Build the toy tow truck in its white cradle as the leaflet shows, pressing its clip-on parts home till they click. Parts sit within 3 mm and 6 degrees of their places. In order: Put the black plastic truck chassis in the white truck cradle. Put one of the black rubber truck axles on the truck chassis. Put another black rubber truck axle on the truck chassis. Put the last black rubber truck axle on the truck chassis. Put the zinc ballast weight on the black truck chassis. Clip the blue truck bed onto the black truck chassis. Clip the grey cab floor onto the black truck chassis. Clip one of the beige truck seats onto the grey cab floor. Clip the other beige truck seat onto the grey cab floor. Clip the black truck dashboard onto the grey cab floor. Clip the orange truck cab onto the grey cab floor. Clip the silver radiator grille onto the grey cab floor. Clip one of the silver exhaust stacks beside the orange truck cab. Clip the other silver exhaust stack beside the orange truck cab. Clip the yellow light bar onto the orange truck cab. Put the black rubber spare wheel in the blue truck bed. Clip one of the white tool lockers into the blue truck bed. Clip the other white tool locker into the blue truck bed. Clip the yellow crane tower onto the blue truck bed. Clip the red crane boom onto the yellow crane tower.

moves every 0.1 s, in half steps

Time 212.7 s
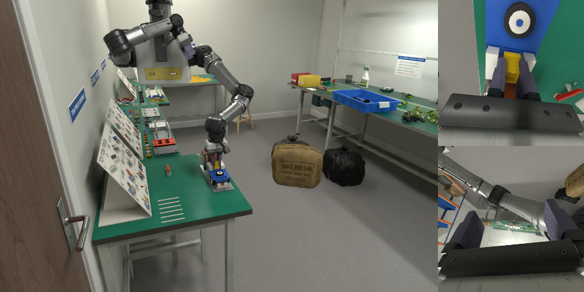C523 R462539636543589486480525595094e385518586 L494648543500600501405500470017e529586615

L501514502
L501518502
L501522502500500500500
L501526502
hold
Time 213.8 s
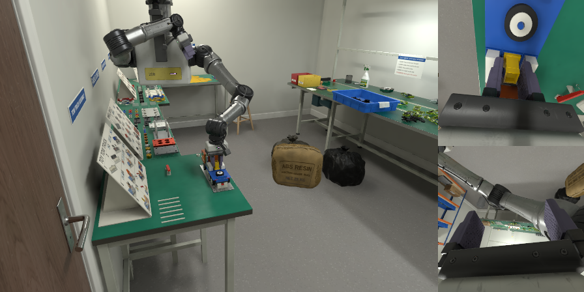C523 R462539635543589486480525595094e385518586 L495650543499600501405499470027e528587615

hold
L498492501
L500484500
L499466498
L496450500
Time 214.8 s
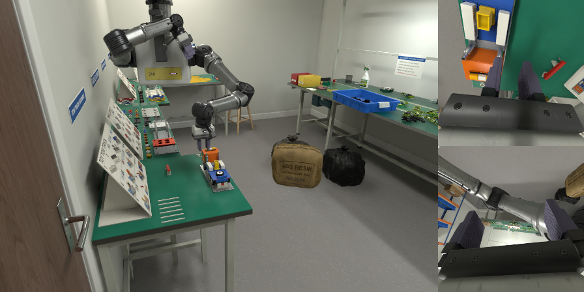C523 R462539636543589486480525595094e385518586 L477632550499600501405499470027e529584614

L401500538
L401510538500500500500
L401518538
L401526538500502500500
L405534536
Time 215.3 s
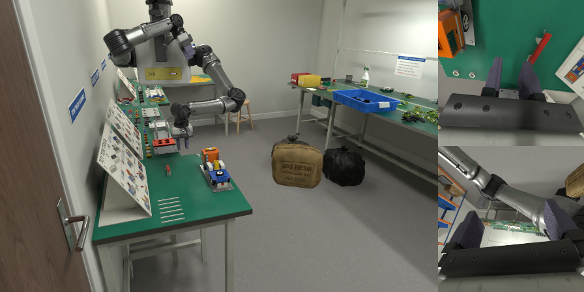C523 R462539636543589486480525595094e385518586 L452636560499600500404499471027e518590610

L408542534
L414552532500500500500
L429562529
L443568522
L466562513
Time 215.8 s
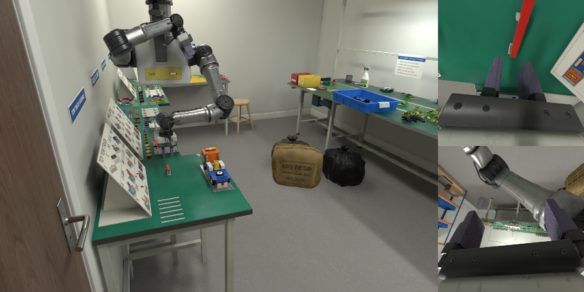C523 R462539636543589486480525595094e385518586 L433651567500600501404500471027e503599610

L482546506
L497526502
hold
hold
hold
L500514500499500498500
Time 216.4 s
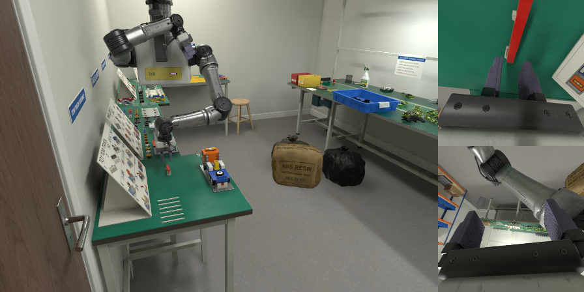C523 R462539636543589486480525595094e385518586 L432656567499600500404499471027e501602611

L500528500
L500540500
L500542500
L500532500
L500518500
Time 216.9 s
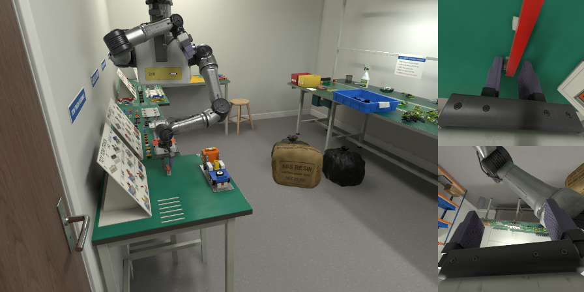C523 R462539636543589486480525595094e385518586 L432664567500600500404500471027e498604612

hold
hold
L500500500500500500473
hold
hold
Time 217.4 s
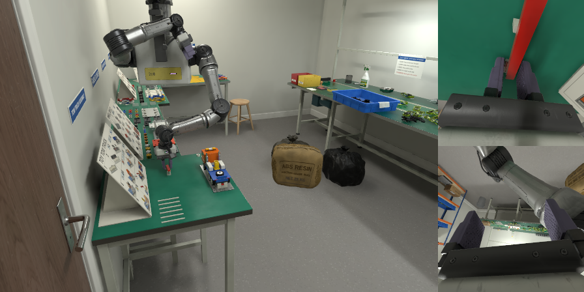C523 R462539636543589486480525595094e385518586 L432666567500600500404500471018e498605612

hold
hold
hold
hold
L500494500
L500486500
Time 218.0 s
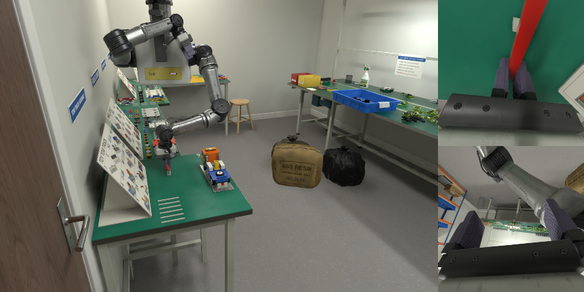C523 R462539636543589486480525595094e385518586 L431665568500600500404500471011e498605612

L502472499
L503456498
L515432494
L531418489
L549416480
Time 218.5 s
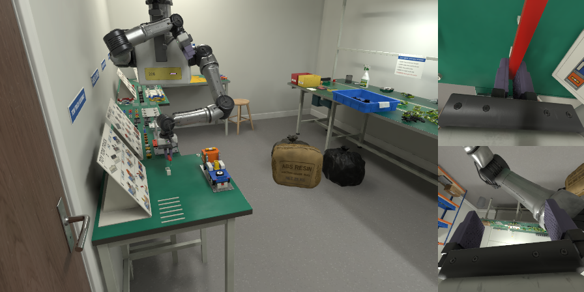C523 R462539636543589486480525595094e385518586 L436649566500600500404500471011e504600610

L564424474
L578436470
L586446468
L591458465
L592466464
